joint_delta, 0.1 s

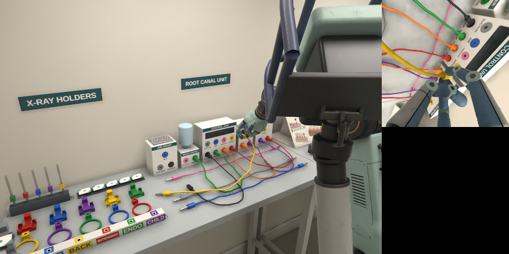R joints 13 -4 93 16 43 -21, 575 -82 130, 59 1 -81, 81 0 59, 20, tips 0 28 102, 13 1 145, -12 1 145. Torso joints 20. Base. Camera -197 583 553, 83 -44 -36, -47 -88 -2

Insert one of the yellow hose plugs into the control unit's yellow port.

R503510497502492495485t500500500i480497489m520497489
